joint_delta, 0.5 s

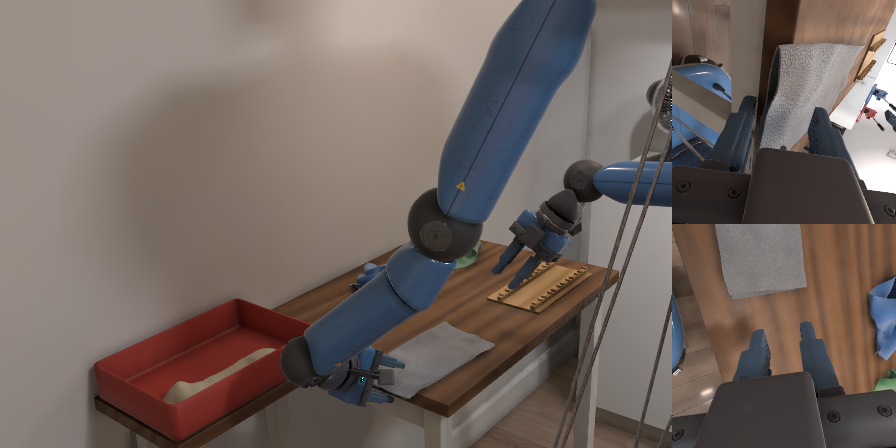R joints -11 -29 115 17 -54 -90, 353 -108 120, 48 34 -81, 86 0 51, 30. L joints 23 17 32 51 -85 -46, 409 167 4, 0 -85 -53, 0 -53 85, 50. Torso joints 790. Base. Camera -374 1052 702, 67 -67 -33, -72 -70 -5

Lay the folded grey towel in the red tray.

R501500500501500499500 L503471572497471532483 B500500500
